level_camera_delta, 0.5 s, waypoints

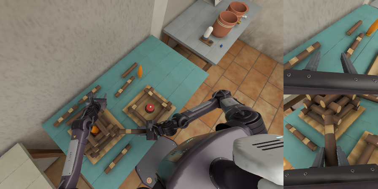R 28 845 108, -74 67 0, 0 1 100, 29. L -225 813 333, 3 60 80, 100 -1 -3, 52. Base. Camera 964, 5 92 39, 100 -5 0

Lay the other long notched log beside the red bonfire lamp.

R523502589501562500471 L500500500 B500500500
